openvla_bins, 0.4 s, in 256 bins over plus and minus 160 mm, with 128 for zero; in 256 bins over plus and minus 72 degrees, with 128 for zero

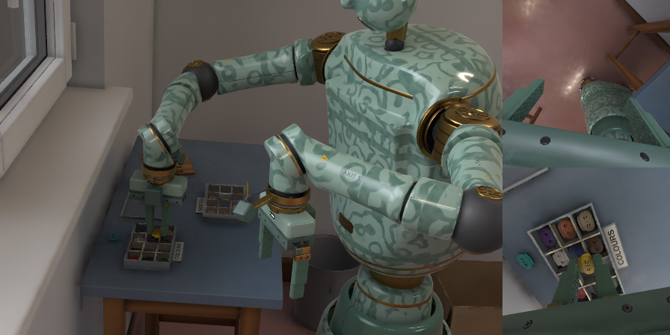R -198 129 1622, -7 90 43, 98 14 -12, 20. L 48 168 1250, -7 90 43, -39 -42 82, 110. Base. Camera 868, 7 -90 -42

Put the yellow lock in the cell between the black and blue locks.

121 143 114 129 115 121 0 128 128 128 128 128 128 255 128 128 128
